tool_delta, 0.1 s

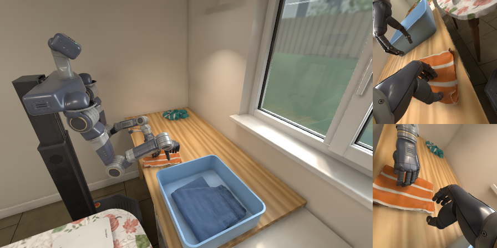R -98 645 835, 2 99 13, 18 -13 98, 45, tips 15 17 124, 21 77 126, 4 77 125, -13 78 121, -28 79 109. L -236 724 945, 1 100 -1, -62 1 78, 44, tips 15 -17 125, 21 -76 125, 4 -76 125, -13 -77 121, -28 -78 110. Base. Camera 1542, 0 46 89, 100 0 0

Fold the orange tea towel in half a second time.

R501492490499499510501t499500500i500500500m500500500r500500500l500500500 L500501503500500500502t499502499i500500500m500500500r500500500l500500500 B500500500
